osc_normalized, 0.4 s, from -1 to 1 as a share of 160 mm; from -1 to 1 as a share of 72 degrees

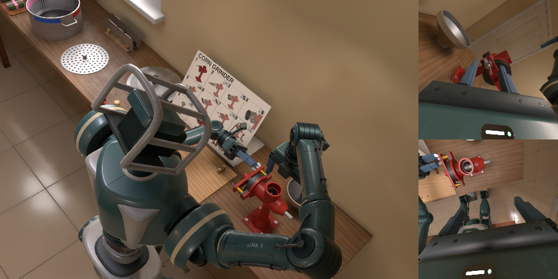R 340 -241 1208, 0 0 -100, 0 -100 0, 110. L 490 -34 950, 1 -100 0, -67 0 74, 46. Base. Camera -320 -521 2154, 48 43 -76, 74 -66 10

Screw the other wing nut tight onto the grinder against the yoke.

[0.000, 0.000, 0.000, 0.000, 0.000, 0.000, -1.00, -0.002, 0.049, 0.001, -0.001, 0.482, 0.000, 0.17, 0.000, 0.000, 0.000]
